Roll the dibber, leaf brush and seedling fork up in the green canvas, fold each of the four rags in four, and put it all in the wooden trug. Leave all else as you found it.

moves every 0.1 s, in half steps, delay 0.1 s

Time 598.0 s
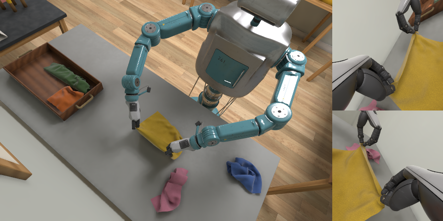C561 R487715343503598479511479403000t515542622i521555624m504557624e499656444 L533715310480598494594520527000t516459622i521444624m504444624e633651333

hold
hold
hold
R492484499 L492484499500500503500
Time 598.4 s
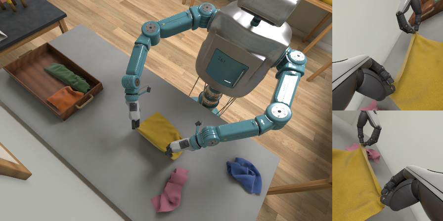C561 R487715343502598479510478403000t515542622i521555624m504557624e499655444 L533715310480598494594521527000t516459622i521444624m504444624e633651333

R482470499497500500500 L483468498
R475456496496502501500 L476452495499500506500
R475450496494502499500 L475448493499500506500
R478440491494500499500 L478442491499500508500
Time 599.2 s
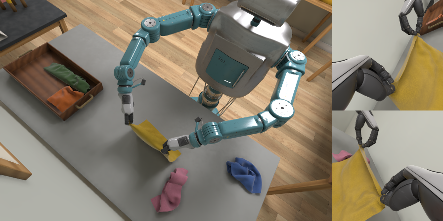C561 R480695340502596472510472405000t515542622i521555624m504557624e498650443 L526696307473596492592528526000t516459622i521444624m504444624e630646334

R494456492 L496464491498500504500
R498474494497500500500 L498480494
hold
R500500500
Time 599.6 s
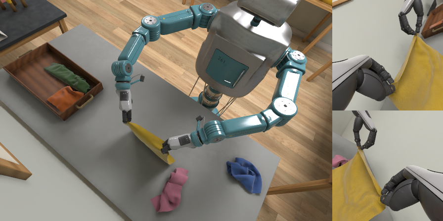C561 R479688339503595470510470405000t515542622i521555624m504557624e498647442 L525690305470595492592531526000t516459622i521444624m504444624e631642334

hold
hold
hold
hold
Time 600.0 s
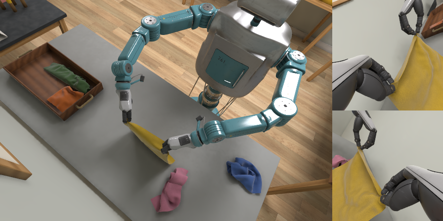C561 R479688339503595470510469405000t515542622i521555624m504557624e498647442 L525690305470595491591531526000t516459622i521444624m504444624e631642334

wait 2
R503500500 L503500500 B501499500
R506500501 L506500501 B502498500
R510500503 L510500503 B504497500
R512500503 L514500502 B505495500
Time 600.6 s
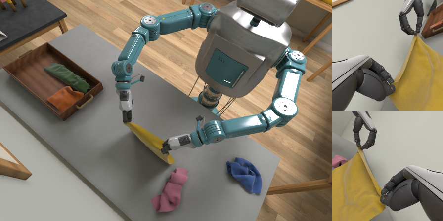C561 R479688339503595470510469405000t515542622i521555624m504557624e497647443 L525690305470595491591531526000t516459622i521444624m504444624e631642333

R516500505e494488512 L518500501 B506494500
R521500505 L521502505 B508493500
R524500505 L525500507 B509492500
R525502504 L526502505 B510492500
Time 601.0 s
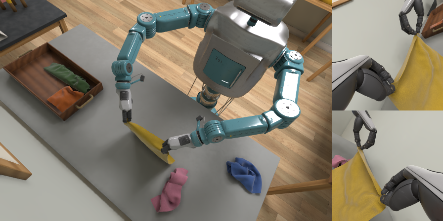C561 R479688339503595469510469405000t515542622i521555624m504557624e493645444 L525690305470595491591531526000t516459622i521444624m504444624e631641331

R528500507 L528500507 B510491500
R532498506 L530500507 B511490500
R532500509 L533500508502500499500 B512489500
R530500507 L532500506 B512489500
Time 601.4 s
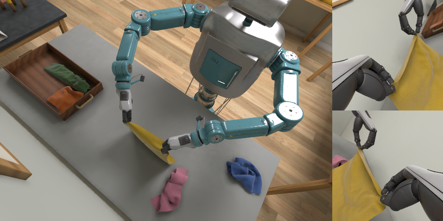C561 R479688339503595469510469405000t515542622i521555624m504557624e486643446 L525690305470595491591531526000t516459622i521444624m504444624e632639327

R532500506 L532500506 B512490500
R533500508 L533500508 B512490500
R532498506 L532500506 B511490500
R529500506 L529500506 B510490500
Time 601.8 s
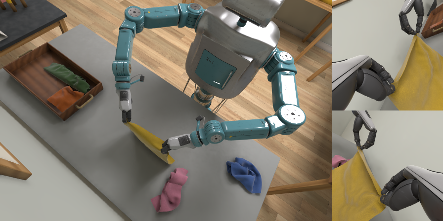C561 R479688339503595469510469405000t515542622i521555624m504557624e478641447 L525690305470595492591531526000t516459622i521444624m504444624e632639323

R528500507 L528500507 B510491500
R526500505 L526500505 B510492500
R524500505e500486503 L524500505e523494498 B509493500
R520500503e501486502 L521502505e520494497 B507493500
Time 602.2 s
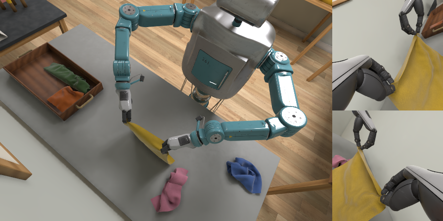C561 R479688339503595470510469405000t515542622i521555624m504557624e472639447 L525690305470595492591531526000t516459622i521444624m504444624e632639321

R518498504 L516500505e516498498 B506494500
R514500505 L512500503e514498499 B505496500
R508500501 L508498501 B503497500
R504500499 L507500500
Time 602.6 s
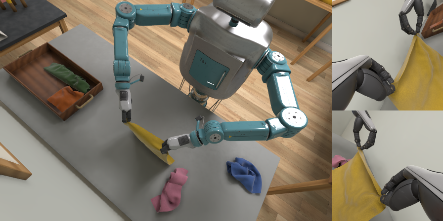C561 R478688339503595469510469405000t515542622i521555624m504557624e468637447 L525690305471595492592531526000t516459622i521444624m504444624e632638320

hold
hold
hold
R500500500
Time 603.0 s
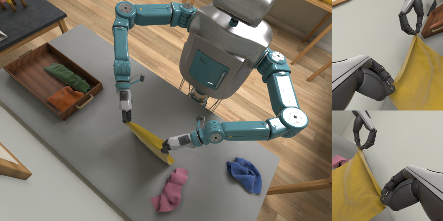C561 R479688339503595470510469405000t515542622i521555624m504557624e468637447 L525690305471595492592531526000t516459622i521444624m504444624e632638320

hold
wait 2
R500508493 L496506491500502500500
R498516487497502500500 L493514480500502503500
R496524481497504500500 L491518474498504504500
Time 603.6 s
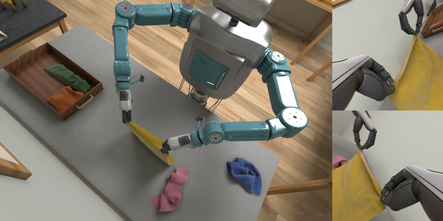C561 R479688338503595470510469405000t515542622i521555624m504557624e468637446 L525690305471595492592531526000t516459622i521444624m504444624e632638320

R495526479496504501500 L489520471498504504500
R493528478496504501500 L487522470498504504500
R491530477494504499500 L486526468499504506500
R489532476494506499500 L483528468499504506500
